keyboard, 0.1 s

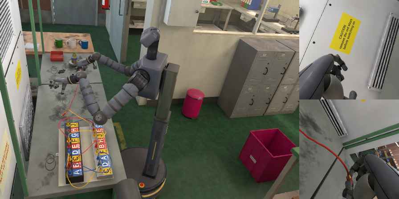R -462 1086 1952, -26 89 37, -92 -11 -37, 2, tips 17 34 107, 18 57 108, 7 45 63, -10 43 56, -22 41 51. L -512 981 1432, -44 83 -34, 88 33 -33, 35, tips 15 -12 111, 15 -81 112, 7 -44 74, -10 -40 66, -21 -39 59. Base. Camera 1237, 8 55 83, 99 -14 0

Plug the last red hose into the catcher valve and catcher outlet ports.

R> d11 f17 s1 l2 x2 L> d3 f15 w10 k2 q1 l1 x1 thumb 0 -2 -2 index 0 2 -3
